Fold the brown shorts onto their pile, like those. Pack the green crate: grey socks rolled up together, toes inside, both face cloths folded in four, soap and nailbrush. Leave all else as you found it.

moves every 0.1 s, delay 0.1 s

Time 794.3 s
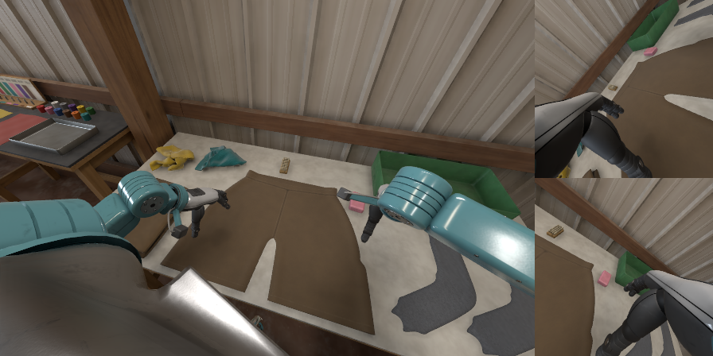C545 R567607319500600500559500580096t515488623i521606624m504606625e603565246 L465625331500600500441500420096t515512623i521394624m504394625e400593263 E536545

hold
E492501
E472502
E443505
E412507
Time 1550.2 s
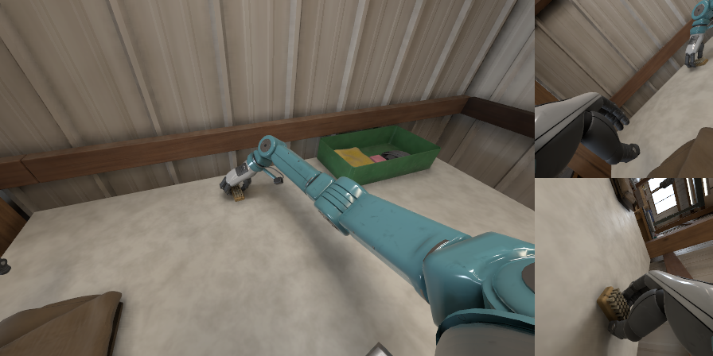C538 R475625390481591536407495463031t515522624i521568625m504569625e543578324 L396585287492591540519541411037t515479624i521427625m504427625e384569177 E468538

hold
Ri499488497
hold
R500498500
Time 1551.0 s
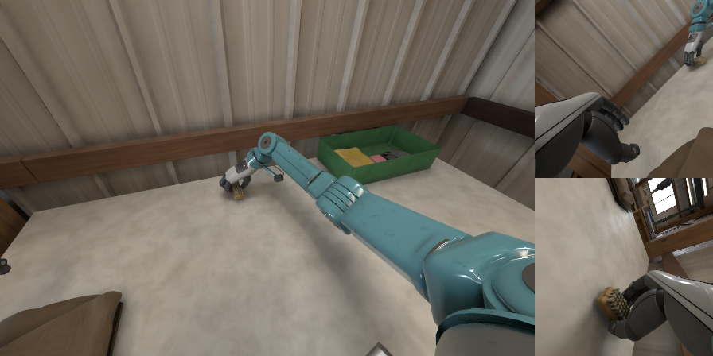C538 R476619389481591536407495463031t515522624i521568625m504568625e544578325 L396585287492591540519541411037t515479624i521427625m504427625e384569177 E468538

R506463500500507501500
R509463500500512501500
R512466501500515502500
R514470502499517502500
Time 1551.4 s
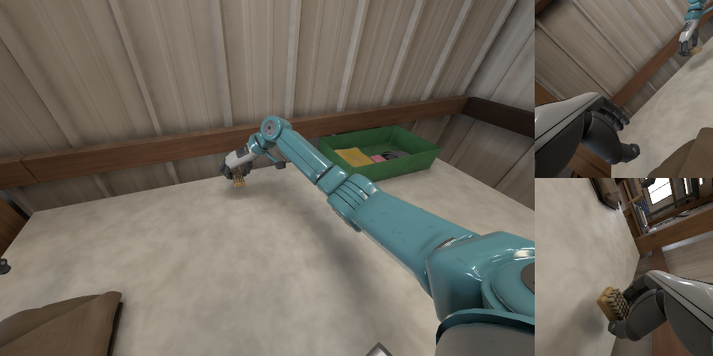C538 R478606390484591538403494475031t515522624i521568625m504568625e550578326 L396585287492591540519541411037t515479624i521427625m504427625e384569177 E468538

R515473503499517502500
R516477504500517502500
R518482506500518502500
R520486509500518502500
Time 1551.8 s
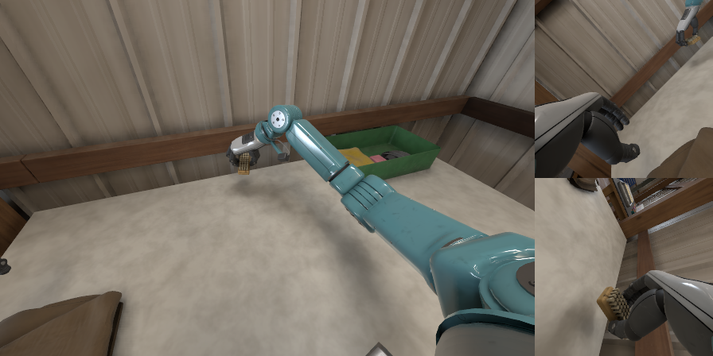C538 R487594392493591541400491503031t515522624i521568625m504568625e559578326 L396585287492591540519541411037t515479624i521427625m504427625e384569177 E468538

R521490510500517501500
R522493511500517501500
R523494512501518501500
R524495513501518501500
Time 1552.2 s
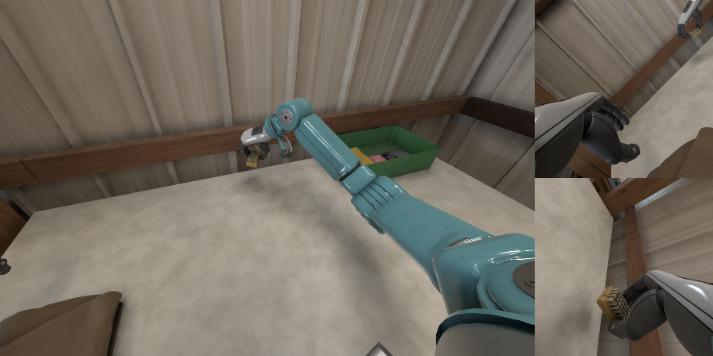C538 R496591396502591542405489528031t515522624i521568625m504568625e564579325 L396585287492591540519541411037t515479624i521427625m504427625e384569177 E468538

R524496513501517501500
R524496513501517501500
R524496514501518502500
R523497514500518502500
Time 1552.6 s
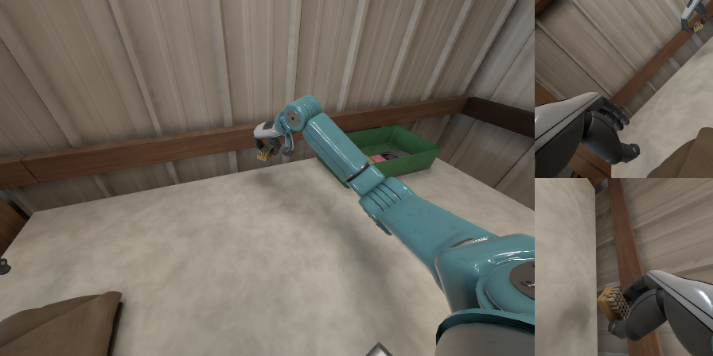C538 R507589402511590542415486551031t515522624i521568625m504568625e567579325 L396585287492591540519541411037t515479624i521427625m504427625e384569177 E468538

R524497514500517501500
R524497514501517501500
R525497515501518501500
R525498516501518500500
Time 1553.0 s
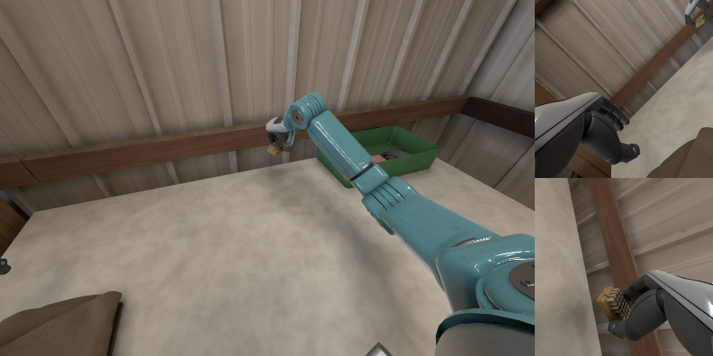C538 R517588408519590538431484571031t515522624i521568625m504568625e568578325 L396585287492591540519541411037t515479624i521427625m504427625e384569177 E468538

R524498517501517500500
R524499519501517500500
R524499520501518501500
R523500519501517500500
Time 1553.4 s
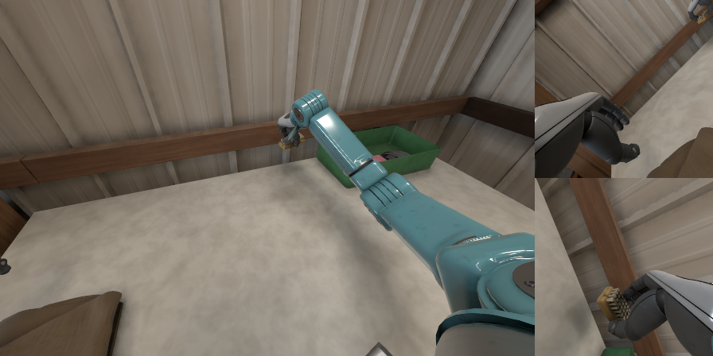C538 R528588415528590533452483586031t515522624i521568625m504568625e566576326 L396585287492591540519541411037t515479624i521427625m504427625e384569177 E468538

R521499517501515500500
R516500513500511500500
R511500508500508500500
R506500505
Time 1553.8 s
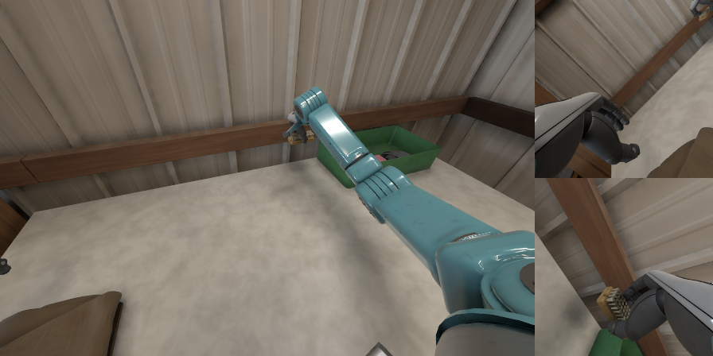C538 R535588421533590528467483593031t515522624i521568625m504568625e563573328 L396585287492591540519541411037t515479624i521427625m504427625e384569177 E468538

hold
R500500500501500500500
hold
hold
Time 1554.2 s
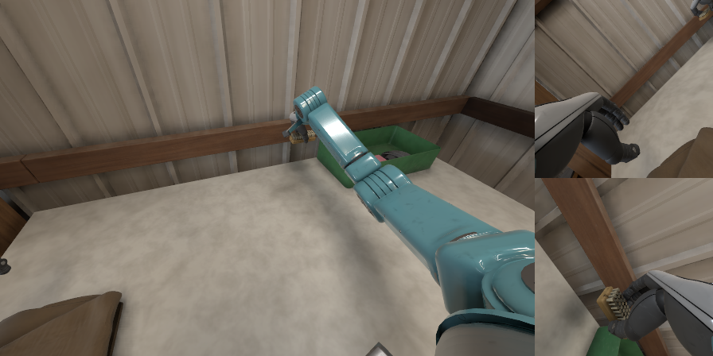C538 R536588421533590528468482593031t515522624i521568625m504568625e563573328 L396585287492591540519541411037t515479624i521427625m504427625e384569177 E468538

B500499500
B498493500
B495482500
B491468500
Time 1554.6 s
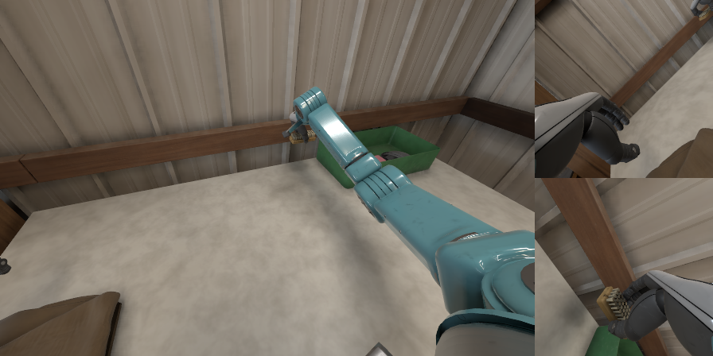C538 R536587421533590529468482593031t515522624i521568625m504568625e564573328 L396585287492591540519541411037t515479624i521427625m504427625e385568177 E468538

B488457500
B485449501
B484443501
B484440501
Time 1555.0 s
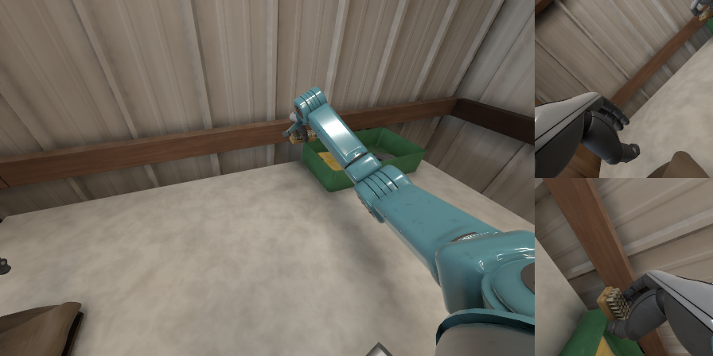C538 R536587421533590529468482593031t515522624i521568625m504568625e564573328 L396585287492591540519541411037t515479624i521427625m504427625e385569177 E468538

B484441500
B484445500
B486452501
B489461501
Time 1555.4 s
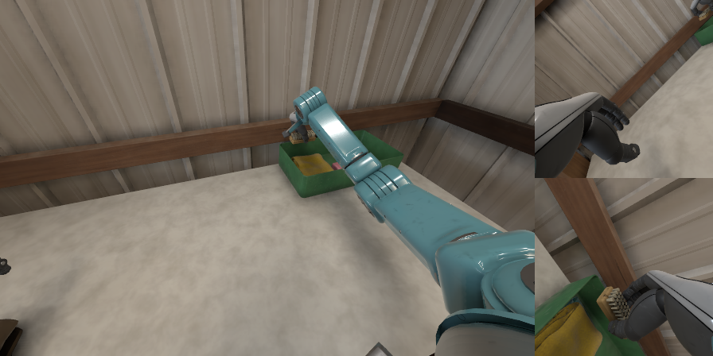C538 R536588421533590529468482593031t515522624i521568625m504568625e563573328 L395585287492591540519541411037t515479624i521427625m504427625e384569177 E468538

B492472500
B496484500
hold
hold
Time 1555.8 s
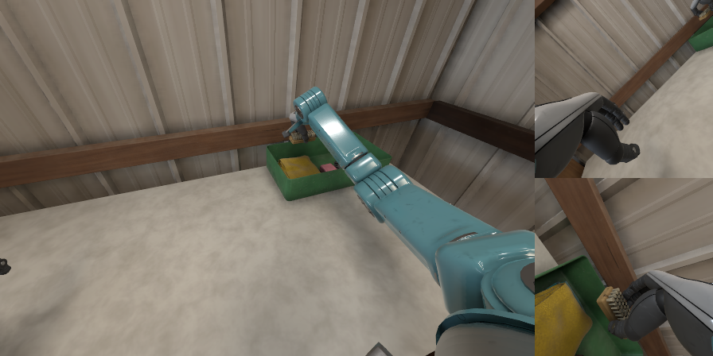C538 R536588421533590529468482593031t515522624i521568625m504568625e563573328 L395585287491591540519541411037t515479624i521427625m504427625e384569177 E468538

B500500500
B499497500
B498496500
B498495500
